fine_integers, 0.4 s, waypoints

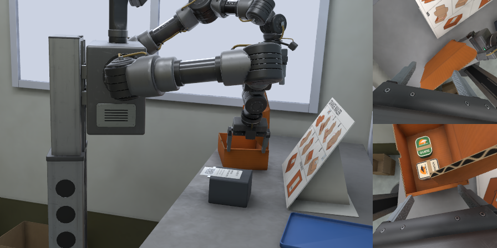R 488 -65 81, 6 43 -90, 99 -15 0, 109. L 602 49 298, 6 -2 -100, -91 -42 -4, 90. Base. Camera 33 -1552 500, 16 96 -22, 99 -15 4
48828,-6546,8131,-21237,-18286,-4859,10946,60158,4921,29752,-26353,16841,-984,9016,0,0,0

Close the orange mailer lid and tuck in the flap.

48786,-6495,7226,-21259,-18492,-4752,11000,57705,5293,26374,-26113,16730,-1178,9024,-1,0,-5
